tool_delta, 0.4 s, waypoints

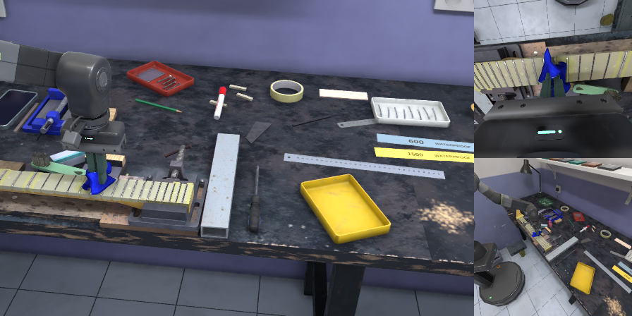R -250 706 938, 1 100 1, -99 1 10, 3. Camera 785, 2 57 82, 100 -4 0

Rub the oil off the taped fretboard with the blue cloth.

R498547503499500500501
